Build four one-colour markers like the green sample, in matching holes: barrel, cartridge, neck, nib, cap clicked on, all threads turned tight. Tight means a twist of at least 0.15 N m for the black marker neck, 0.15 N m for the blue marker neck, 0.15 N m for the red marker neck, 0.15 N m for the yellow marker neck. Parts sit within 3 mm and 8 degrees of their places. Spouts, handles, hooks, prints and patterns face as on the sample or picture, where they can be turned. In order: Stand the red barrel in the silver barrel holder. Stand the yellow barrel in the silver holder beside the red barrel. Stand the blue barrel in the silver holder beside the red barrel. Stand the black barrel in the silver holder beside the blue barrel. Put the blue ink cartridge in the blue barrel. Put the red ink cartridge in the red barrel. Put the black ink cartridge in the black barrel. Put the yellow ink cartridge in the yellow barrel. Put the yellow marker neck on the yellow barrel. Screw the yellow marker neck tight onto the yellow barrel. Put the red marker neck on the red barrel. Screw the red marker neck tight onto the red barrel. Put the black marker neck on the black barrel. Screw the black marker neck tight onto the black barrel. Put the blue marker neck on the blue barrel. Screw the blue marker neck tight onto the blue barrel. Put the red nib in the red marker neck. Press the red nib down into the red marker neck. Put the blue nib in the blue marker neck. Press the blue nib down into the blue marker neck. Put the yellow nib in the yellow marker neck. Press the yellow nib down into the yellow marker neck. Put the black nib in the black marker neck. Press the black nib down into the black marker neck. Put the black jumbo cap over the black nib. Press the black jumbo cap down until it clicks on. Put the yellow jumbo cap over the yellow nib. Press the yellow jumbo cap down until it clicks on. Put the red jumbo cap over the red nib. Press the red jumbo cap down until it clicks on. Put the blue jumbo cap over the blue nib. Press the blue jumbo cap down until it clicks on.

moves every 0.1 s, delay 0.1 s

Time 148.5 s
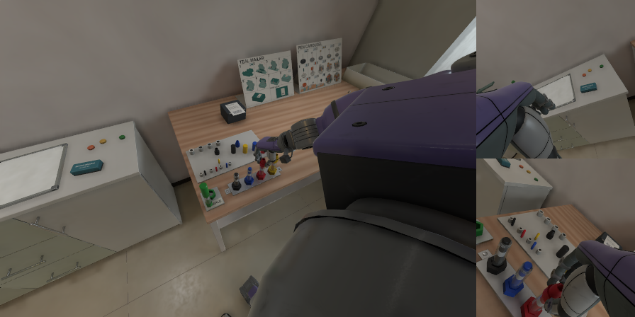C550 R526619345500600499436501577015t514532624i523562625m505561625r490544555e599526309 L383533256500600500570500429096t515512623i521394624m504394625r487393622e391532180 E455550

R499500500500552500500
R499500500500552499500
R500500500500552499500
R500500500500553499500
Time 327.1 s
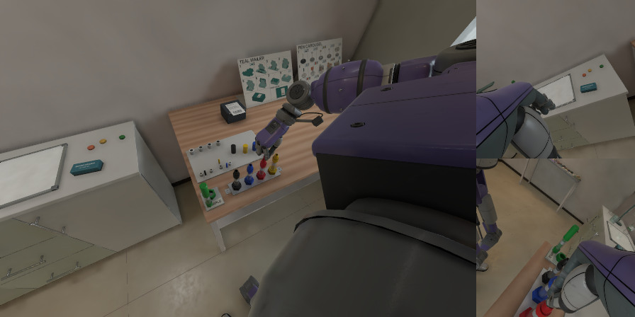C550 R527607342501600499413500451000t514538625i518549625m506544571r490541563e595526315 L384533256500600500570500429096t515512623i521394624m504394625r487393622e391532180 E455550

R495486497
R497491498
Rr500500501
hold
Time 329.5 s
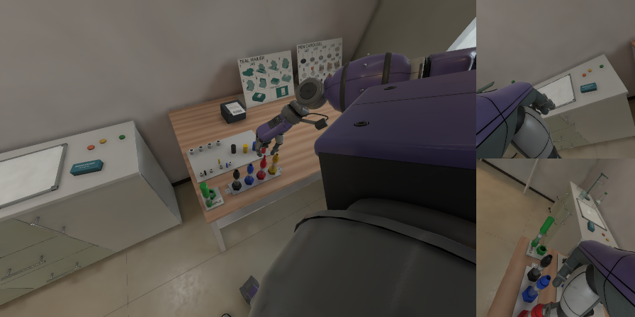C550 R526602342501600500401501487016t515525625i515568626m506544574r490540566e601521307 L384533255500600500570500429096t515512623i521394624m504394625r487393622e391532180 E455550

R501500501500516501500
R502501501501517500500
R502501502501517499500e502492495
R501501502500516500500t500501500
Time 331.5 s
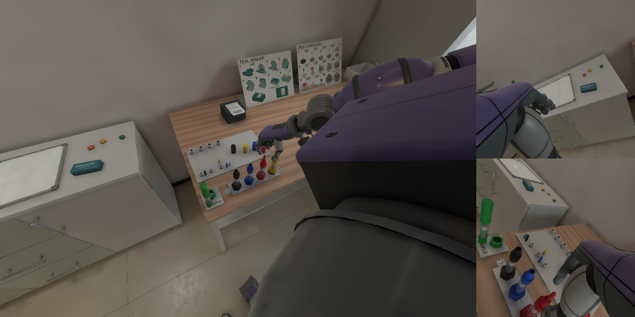C550 R527606342497600495416500555022t515521625i515573626m506544574r490540566e602514303 L384533256500600500570500429096t515512623i521394624m504394625r487393622e391532180 E455550

R499516497498500501500
R500513499
R500509500i500499500
R500506500
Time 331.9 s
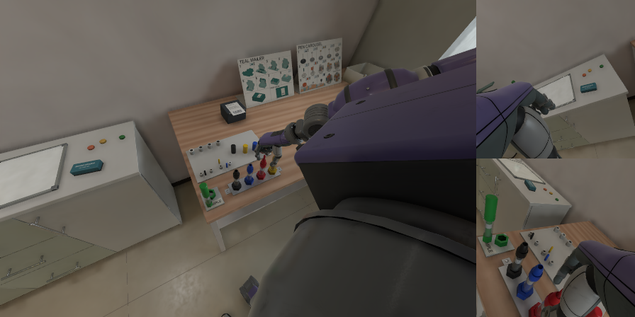C550 R526612341495600492416500555023t515521625i515574626m506544574r490540566e600516306 L384533256500600500570500429096t515512623i521394624m504394625r487393622e391532180 E455550

R500504500
R500503500
R500502500
R500502500
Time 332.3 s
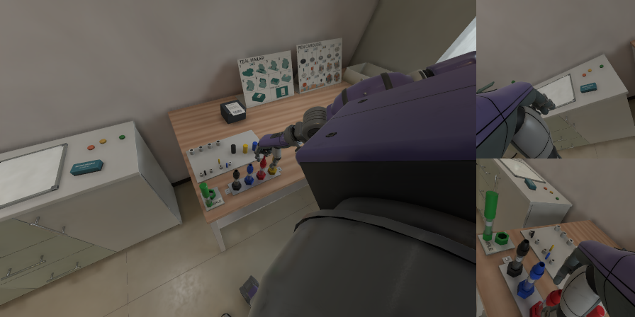C550 R526614341495600492416500555023t515521625i515573626m506544574r490540566e600518307 L384533256500600500570500429096t515512623i521394624m504394625r487393622e391532180 E455550

R501503500
Rm500500501
hold
hold
R501503499m499500502
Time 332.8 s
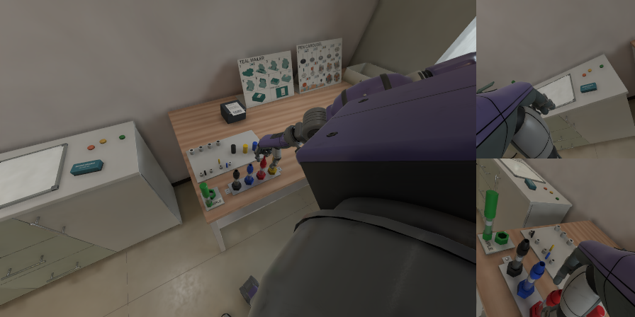C550 R526614341495600492416500555023t515521625i515573626m506543573r490540566e600518307 L384533256500600500570500429096t515512623i521394624m504394625r487393622e391532180 E455550

R501505499
R501506500499500500500m500500503
R501506500
R502507499m500501504
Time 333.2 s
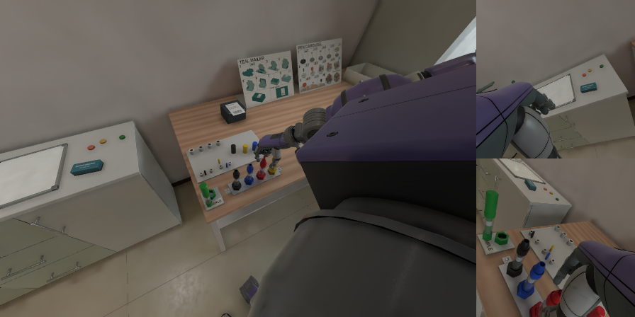C550 R526614341494600492416499555023t515521625i515573626m506543572r490540566e600518307 L384533256500600500570500429096t515512623i521394624m504394625r487393622e391532181 E455550

R502508499
R502509499m500501505
R503510499m500501506
R503511499
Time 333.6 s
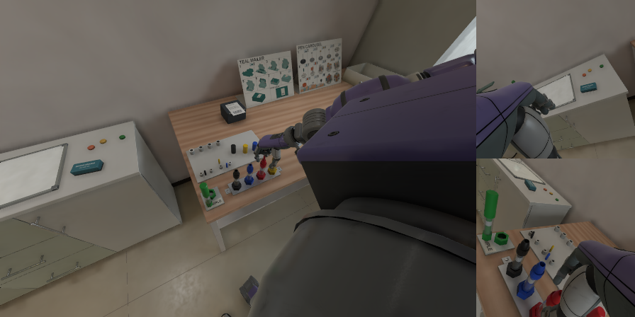C550 R526615342494600493416499555023t515521625i515573626m506543571r490540566e600519308 L384533256500600500570500429096t515512623i521394624m504394625r487393622e391532181 E455550

R503512499
R503512499m499501507
R504512499
R503513499
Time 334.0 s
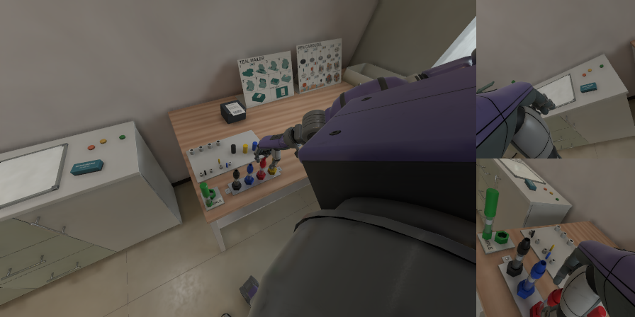C550 R526616342494600493416499555022t515521625i515573626m506543570r490540566e600520308 L384533256500600500570500429096t515512623i521394624m504394625r487393622e391532181 E455550

R503513499m500502509
hold
Rm500503512
hold
Rm499504513
Rt500499500i500501500m499503513
R503508499t500496500i500504500m499503513
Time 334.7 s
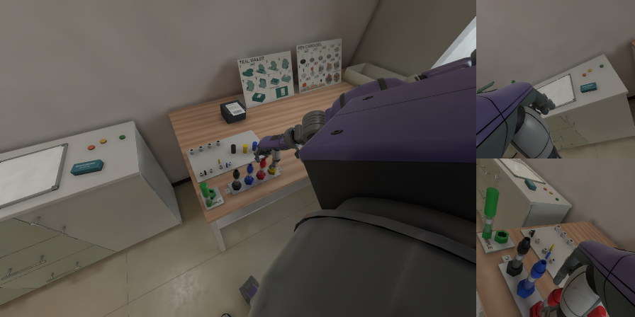C550 R526616342494600494416498555022t515521625i515573626m507543569r490540566e600520308 L384533256500600500570500429096t515512623i521394624m504394625r487393622e391532181 E455550

R502504499m499503514
R501500500m500503514
R501495500m500503513
R500490500
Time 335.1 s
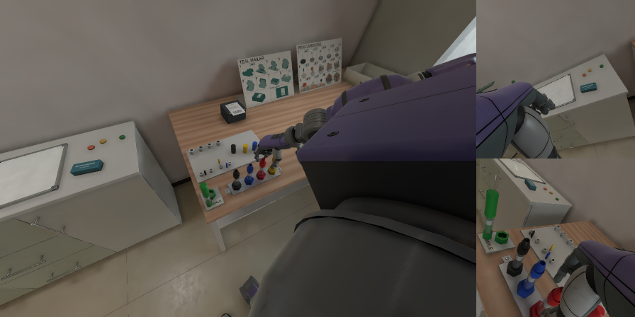C550 R527614341494600493416499555028t514517625i515577626m506543577r490540566e600518307 L384533256500600500570500429096t515512623i521394624m504394625r487393622e391532181 E455550

R499485500m500502506e502492495
R499483500m500499497
R499485501500500500500m500498493
R499489505503500498500m500497491
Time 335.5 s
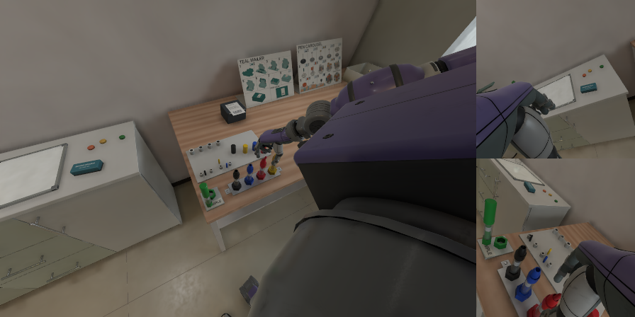C550 R526608341495600492416500555030t515517625i515577626m506546586r490540566e601514305 L384533256500600500570500429096t515512623i521394624m504394625r487393622e391532180 E455550

R498491509506500496500m500499492
R498495509506500496500
R499499506504500498500m500500497
R500501503502500499500
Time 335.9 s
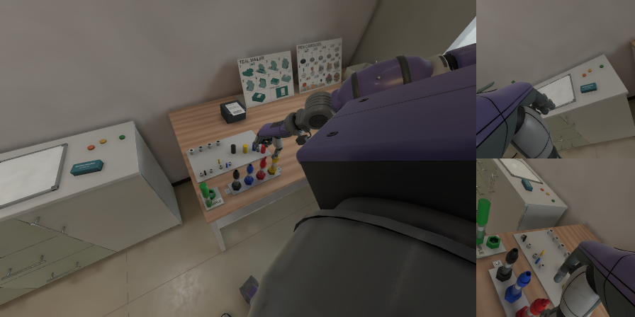C550 R526604345499600498416500555029t515517625i515577626m506544575r490540566e602514304 L383533256500600500570500429096t515512623i521394624m504394625r487393622e391532180 E455550

hold
hold
R497505499
R494510499
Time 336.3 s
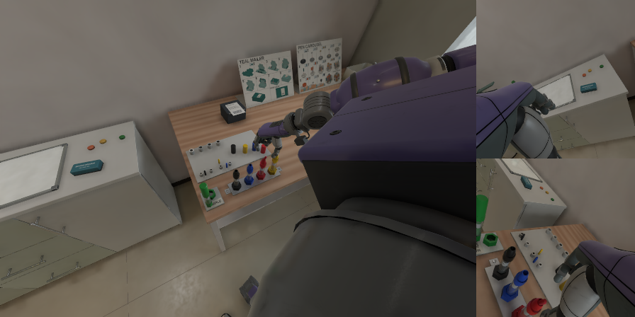C550 R526604345500600500416500555029t515517625i515577626m506543574r490540566e602515304 L383533256500600500570500429096t515512623i521394624m504394625r487393622e391532180 E455550

R494512501
R495511503
R495508504
R495504504
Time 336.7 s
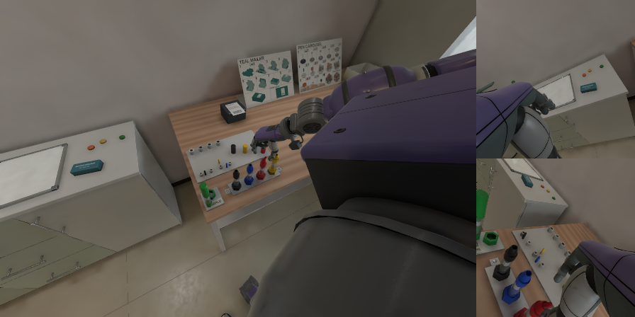C550 R524609346500600500416500555029t515517625i515577626m506543574r490540566e600519307 L383533256500600500570500429096t515512623i521394624m504394625r487393622e391532180 E455550

R496502504
R495501504
R495500504
R496500504
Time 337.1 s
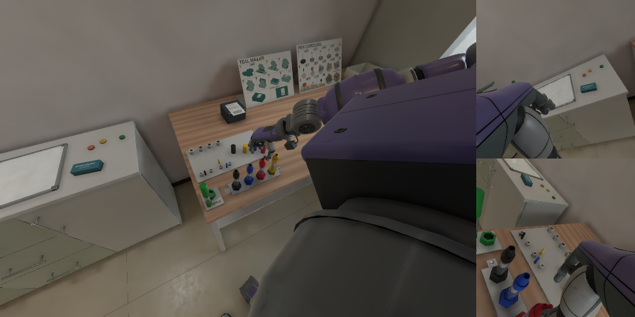C550 R522610348500600500416500555029t515517625i515577626m506543574r490540566e599521309 L383533256500600500570500429096t515512623i521394624m504394625r487393622e391532180 E455550

R496500504
R496500503t500503499
R498500502
R500499501t500506499
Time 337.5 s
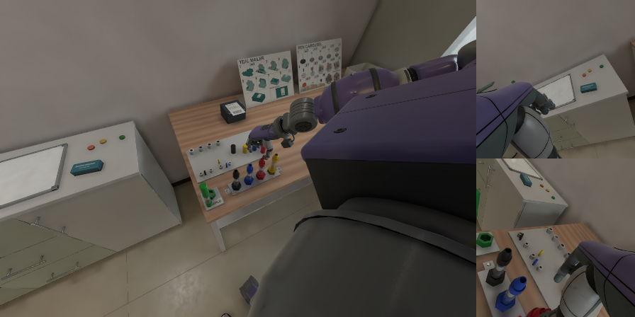C550 R520610349500600500416500555033t515512625i515577626m506543574r490540566e598522311 L383533256500600500570500429096t515512623i521394624m504394625r487393622e391532180 E455550

R503499497t500506499
R507498493t500504500
R510494492
R510491491t500499501
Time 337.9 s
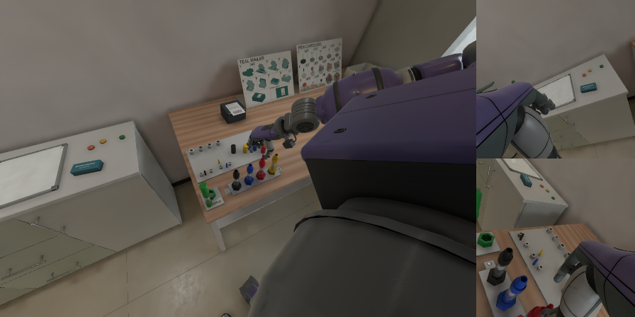C550 R521610348500600500416500555027t515518624i515577626m506543574r490540566e599521309 L383533256500600500570500429096t515512623i521394624m504394625r487393622e391532180 E455550

R505494495
Rt500498500
R500500500
hold
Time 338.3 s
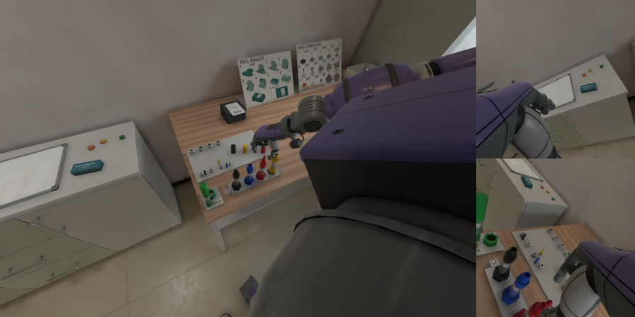C550 R524607346500600500416500555028t515517625i515577626m506543574r490540566e601518306 L383533256500600500570500429096t515512623i521394624m504394625r487393622e391532180 E455550

hold
R502501497500500504500
R504503495500500508500
R506506493501500511500
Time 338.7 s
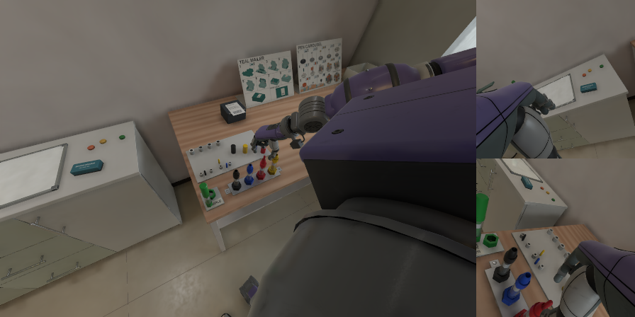C550 R524607345498600500416498555028t515517624i515577626m506543574r490540566e601517306 L383533256500600500570500429096t515512623i521394624m504394625r487393622e391532180 E455550

R506509491501500513500
R505511492500499510500
R503512495500499506500
R500510498
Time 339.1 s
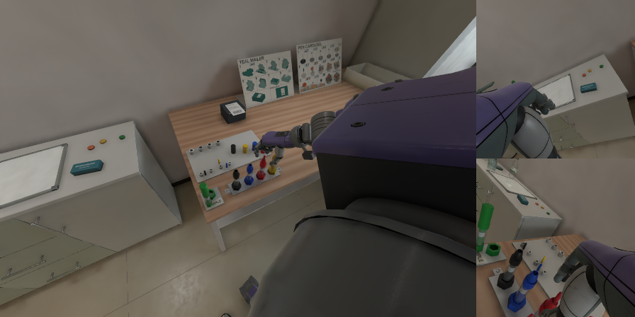C550 R526611342481598501418483554028t515517624i515577626m506543574r490540566e604520301 L383533256500600500570500429096t515512623i521394624m504394625r487393622e391532180 E455550

R499507500
R500506500
R501504500
R500503500
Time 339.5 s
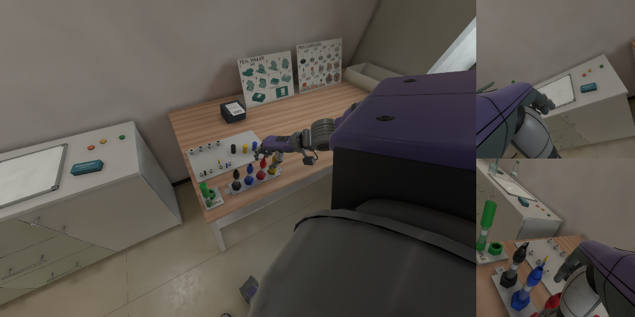C550 R526614341479598501418482554028t515517624i515577626m506543574r490540566e605524301 L383533256500600500570500429096t515512623i521394624m504394625r487393622e391532180 E455550

R500502500
R500503500
R500504500
R501504500
